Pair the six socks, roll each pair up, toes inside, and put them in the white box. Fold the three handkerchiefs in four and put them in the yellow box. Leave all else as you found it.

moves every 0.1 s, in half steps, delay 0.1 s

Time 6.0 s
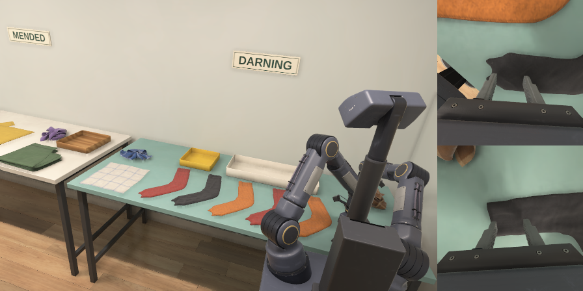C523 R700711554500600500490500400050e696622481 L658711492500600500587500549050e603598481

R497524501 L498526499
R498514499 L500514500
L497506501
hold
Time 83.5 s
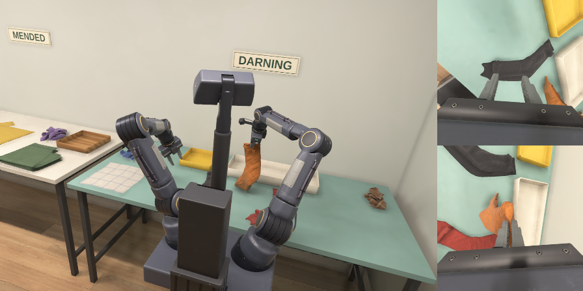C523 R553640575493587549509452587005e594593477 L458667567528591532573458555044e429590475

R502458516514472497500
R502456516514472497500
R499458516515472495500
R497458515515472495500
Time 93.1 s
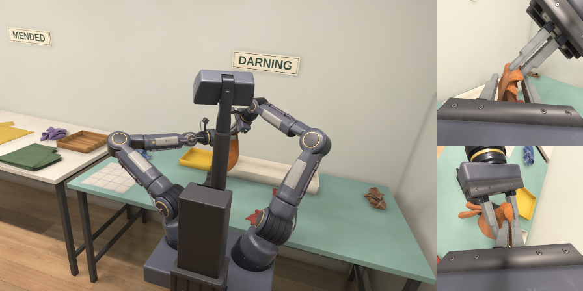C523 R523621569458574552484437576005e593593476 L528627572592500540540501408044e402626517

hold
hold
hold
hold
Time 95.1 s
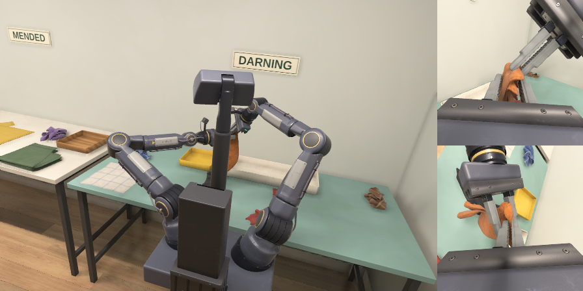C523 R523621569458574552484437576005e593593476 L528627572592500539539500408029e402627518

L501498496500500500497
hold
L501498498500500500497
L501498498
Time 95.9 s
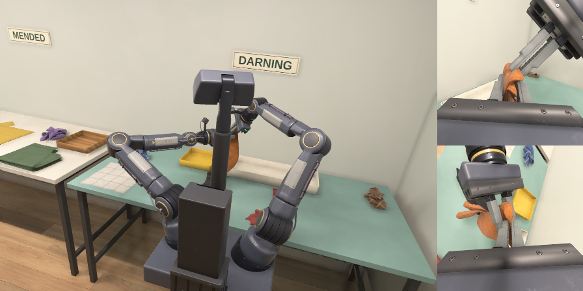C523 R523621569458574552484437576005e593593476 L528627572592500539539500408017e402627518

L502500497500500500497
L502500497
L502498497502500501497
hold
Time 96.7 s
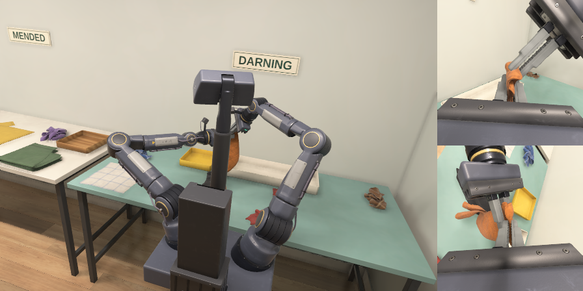C523 R523621569458574552484437576005e593593476 L528627572592500539539500408007e402627518

hold
hold
hold
R501496498500500500511
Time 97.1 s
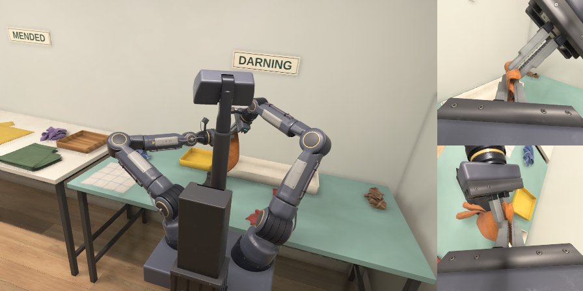C523 R523621569458574552484437576005e593593476 L528627572592500539539501408007e402627518

R501494503
R502490501
R505486496
R512478486
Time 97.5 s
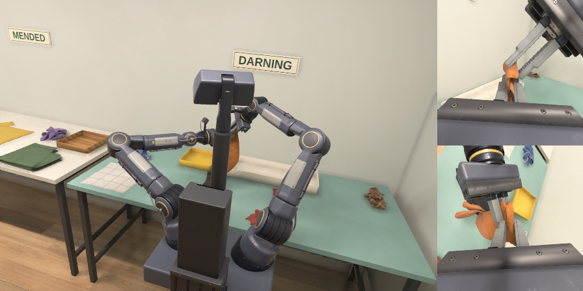C523 R523620570458574552484438576016e593593477 L528627572592500539539501408007e402627518

R516470479
R514478483
R505490492
hold
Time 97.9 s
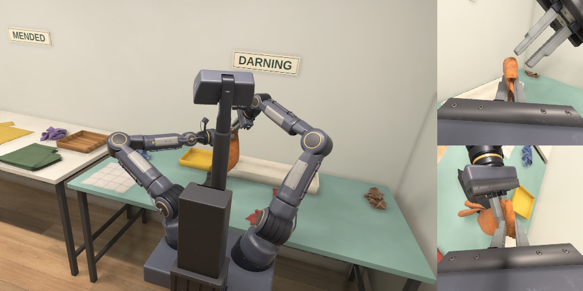C523 R526616567458574552484437576016e593592474 L528627572592500539539501408007e402627518

hold
hold
hold
R514494485507500497540
R527486473514502493540
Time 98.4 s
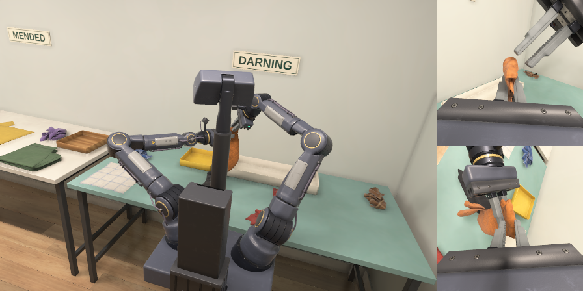C523 R526616567458574552484437576016e593592474 L528627572592500539539501408007e402627518

R534482463517502489540
R533482464517502489540
R535482468517500489540
R534482467518500490540
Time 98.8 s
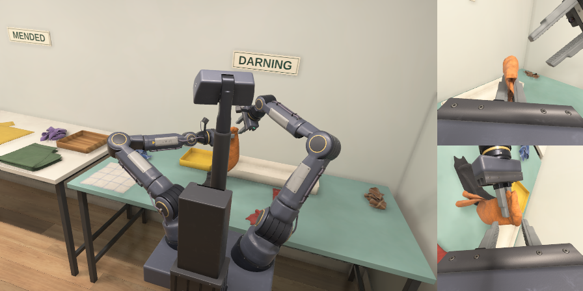C523 R532613560464570562480430568050e594589461 L528627572592500539539501408007e402627518

R535484465518502490540
R531484468517502489528
R519490479510502492500
R508496491
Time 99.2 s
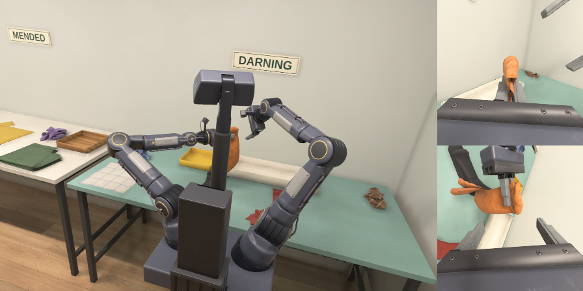C523 R539609554469564570475424560100e591587445 L528627572592500539539501408007e402627518

hold
hold
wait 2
R501498496
hold
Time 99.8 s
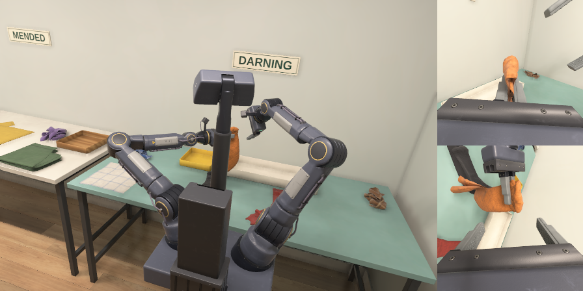C523 R539609554470564570475423559100e590587443 L528627572592500539539501408007e402627518

R502498497
hold
hold
hold
L501498498527500510500
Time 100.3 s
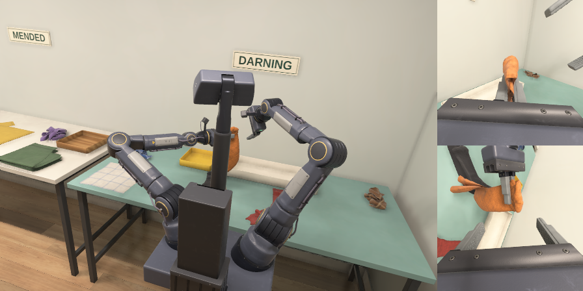C523 R539609554470564570475423559100e590587443 L528627572592500539539501408007e402627518

L501498498552500522500
L499498497568500528500
L501498496568500528500
L499500497566500527500
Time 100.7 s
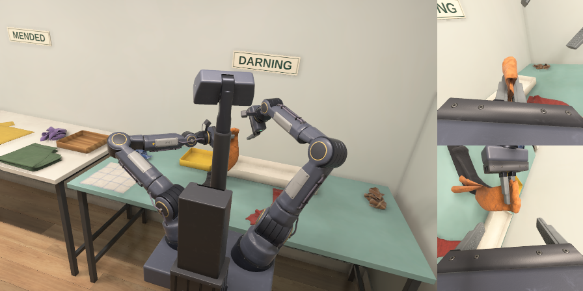C523 R539609554470564570475423559100e590587443 L528627572592500539536539415007e402627518

L501500498567500529500
L501498498565500528500
L502496497566500527500
L499498497566500527500
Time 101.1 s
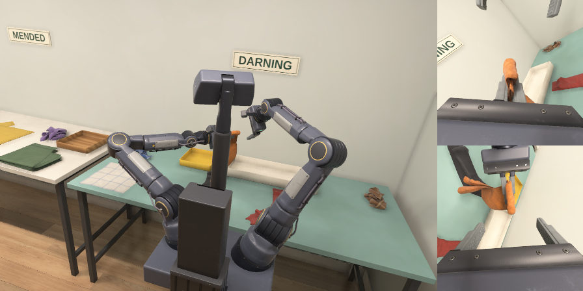C523 R539609554470564570475423559100e590587443 L528627572592500539523580444007e402627518

L499500497568500528500
L499498497565500528500
L502498497567500529500
L501498498568500528500
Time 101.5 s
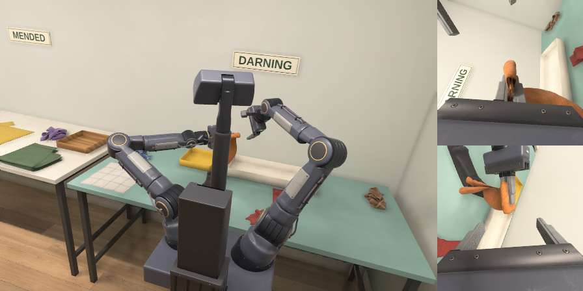C523 R539609554470564570475423559100e590587443 L528627572592500539505599488007e401628519

L501500498568498528500e515448469
L499500497566500527500e531410446
L501498496568500528500e543400437
L501498496567500529500
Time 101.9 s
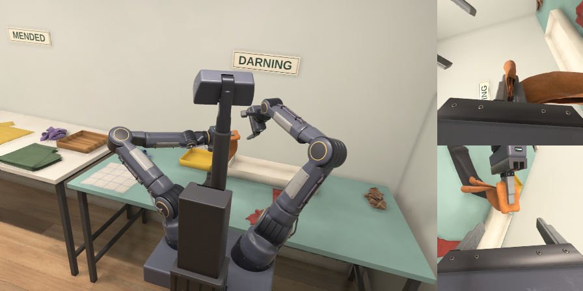C523 R539609554470564570475423559100e590587443 L528627572592500539485592536007e404619513

L500498500567500529500
R499498497 L500498500568500528500e515476488
L499498497568500528500
L501498496568500528500
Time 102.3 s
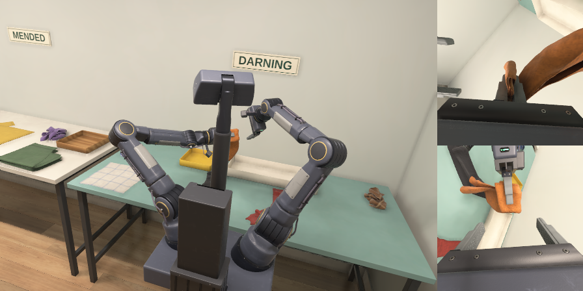C523 R539609554470564570475423559100e590587443 L528627572592500539469560573007e410609507

L499498497568500528500
L501498498566500527500
L501498498565500528500
L499498497567500529500
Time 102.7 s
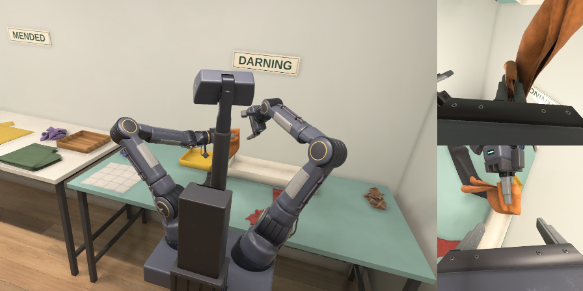C523 R539609554470564570475423559100e590587443 L528627572592500539461513591007e413605505

L499498497568500528500
L499500497568500528500
L502498497568500528500
L499498497567500529500
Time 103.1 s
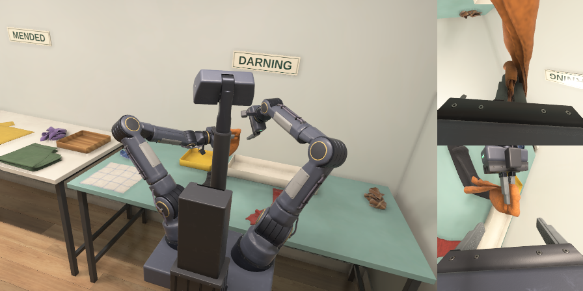C523 R539609554470564570475423559100e590587443 L528627572592500539464462585007e416602503

L499498497568500528500
L499498497568500528500
L502498497563500527500e508494495
L502498497541500517500
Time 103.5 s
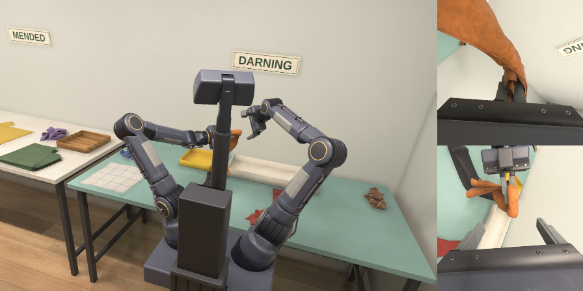C523 R539609554470564570475423559100e590587443 L528627572592500539476421556007e419599501

hold
hold
hold
hold
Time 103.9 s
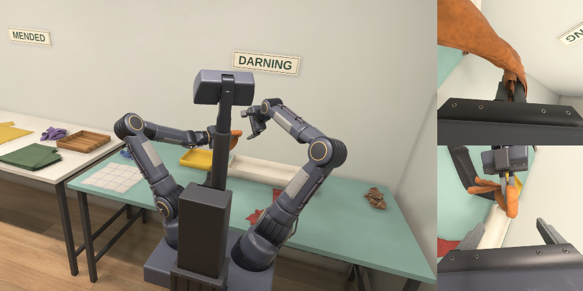C523 R539609554470564570475423559100e590587443 L528627572592500539480413546007e419599501

hold
hold
hold
hold
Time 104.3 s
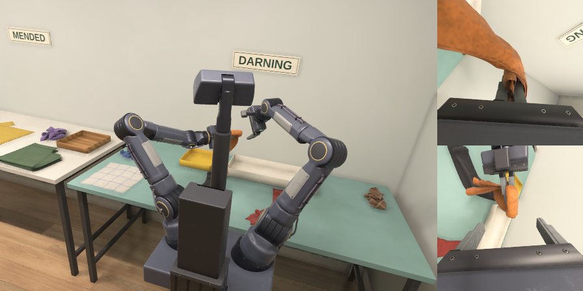C523 R539609554470564570475423559100e590587443 L528627572592500539480413546007e419599501

hold
hold
hold
hold
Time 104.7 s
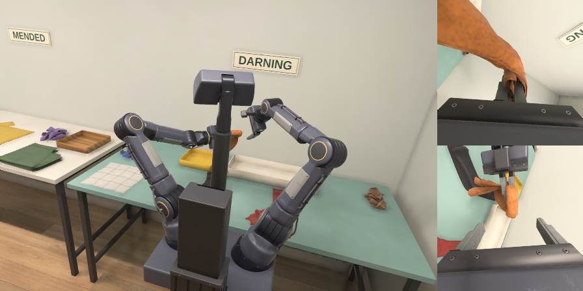C523 R539609554470564570475423559100e590587443 L528627572592500539480413546007e419599501

hold
hold
hold
hold
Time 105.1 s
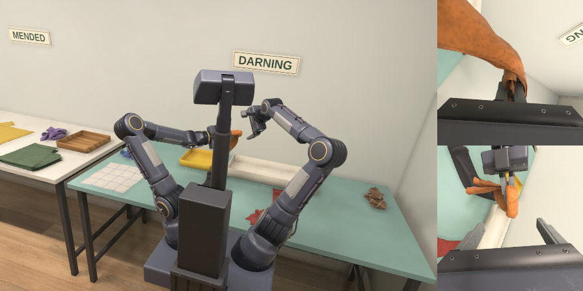C523 R539609554470564570475423559100e590587443 L528627572592500539480413546007e419599501

hold
hold
hold
hold
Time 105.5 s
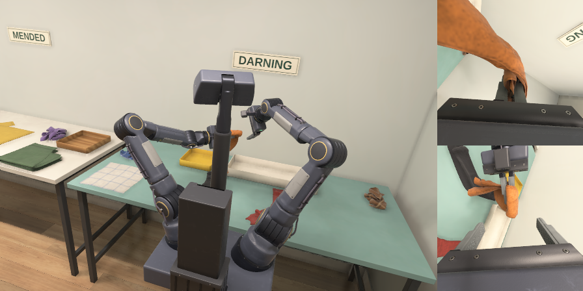C523 R539609554470564570475423559100e590587443 L528627572592500539480413546007e419599501

hold
hold
hold
hold
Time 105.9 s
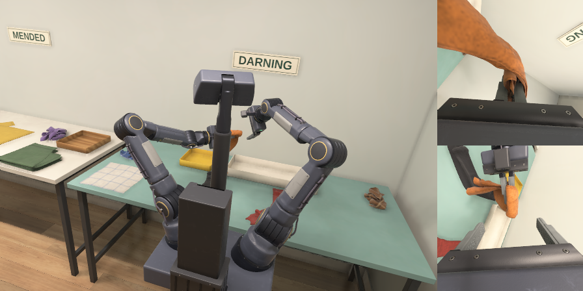C523 R539609554470564570475423559100e590587443 L528627572592500539480413546007e419599501

hold
hold
hold
L499498497502500501500
L501502496505500503500
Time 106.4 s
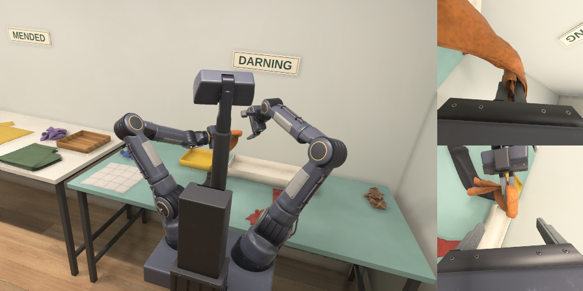C523 R539609554470564570475423559100e590587443 L528627572592500539480413546007e419599501

L503506495513500509500e493506507
L507510493523502515500e487516516
L511514490533504522500e484520521
L512518489550506530500e487520520
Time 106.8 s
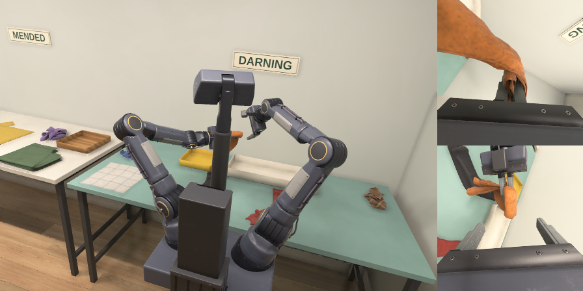C523 R539609554470564570475423559100e590587443 L529628571592502539486409538007e418600502

L513520487564508537500e489516517
L512520489574508544500e493512514
L511516490579508544500e497506512
L510514492575508542500e499506509
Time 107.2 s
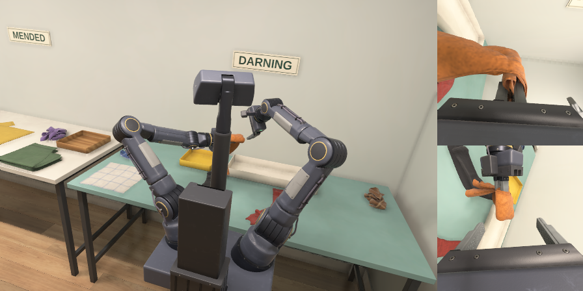C523 R539609554470564570475423559100e590587443 L531633569593510537512401497007e415604506

L510512492573508538500e497510512
L507510493566508534500e492516516
L506508494560508529500e487522523
L505508496553508525500e485528526
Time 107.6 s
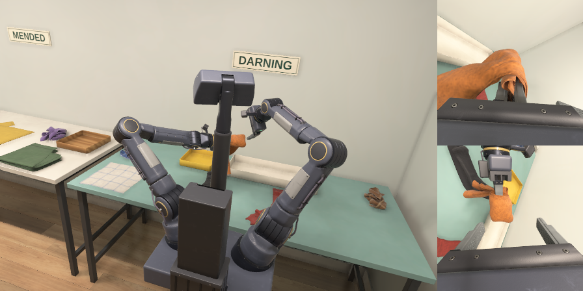C523 R539609554470564570475423559100e590587443 L533635568591516538535422448007e414606509

L505506496545508522500e484530528
L505504496537508517500
L504502498528506511500
L502502497519504508500
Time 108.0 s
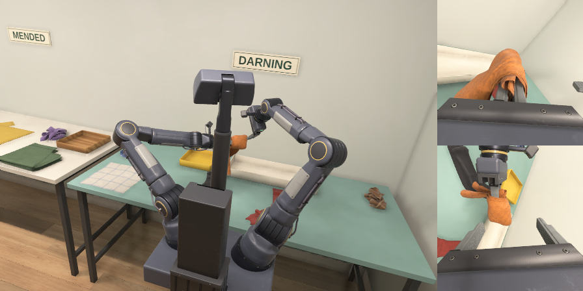C523 R539609554470564570475423559100e590587443 L534637568591517538542450424007e411612514

L501500496511502505500
hold
L501498498
hold
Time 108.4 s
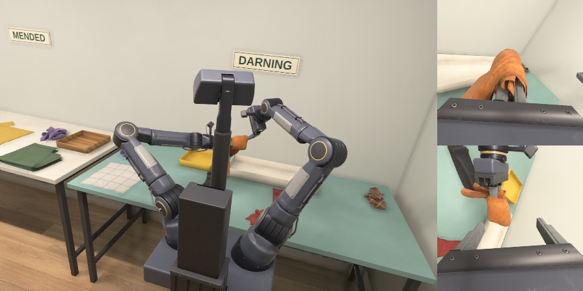C523 R539609554470564570475423559100e590587443 L534637568591517538542459419007e410614515

hold
hold
hold
hold
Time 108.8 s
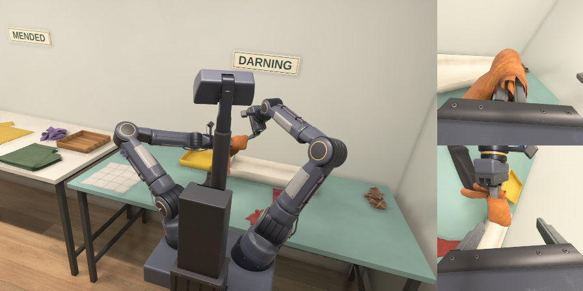C523 R539609554470564570475423559100e590587443 L534637568591517538542458419007e410614516

hold
hold
hold
hold
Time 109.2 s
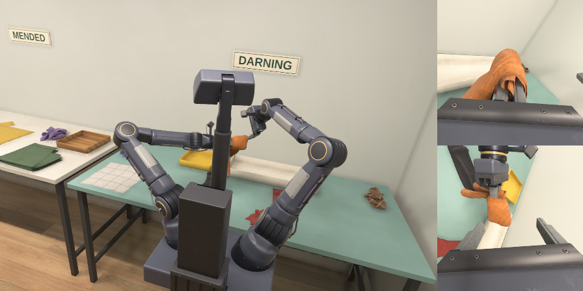C523 R539609554470564570475423559100e590587443 L534637568591517538542458419007e410614516

hold
L499498497521504509500
L499498497543508518500
L499498497552510522500
L501498498552510522500
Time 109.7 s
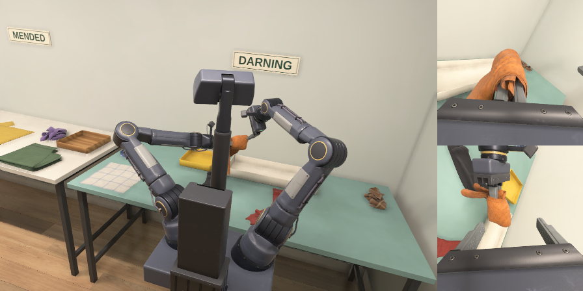C523 R539609554470564570475423559100e590587443 L534637568591518538542473413007e410613515

L501498498552510522500
L499498497553510521500
L499500497553510521500
L499500497552510522500
